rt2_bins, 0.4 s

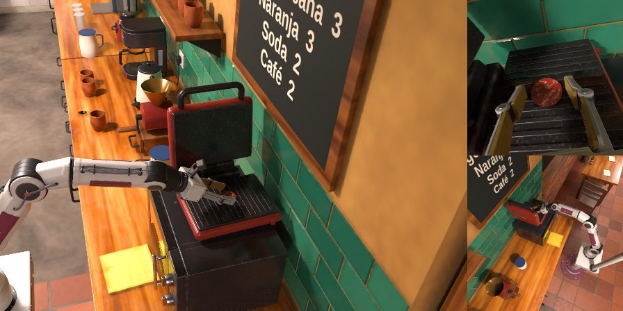R 801 -49 350, 84 11 -53, 14 -99 1, 66. Camera 375 -1159 1395, 30 74 -60, 94 -32 7

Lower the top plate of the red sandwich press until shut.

0 120 129 146 128 126 132 138
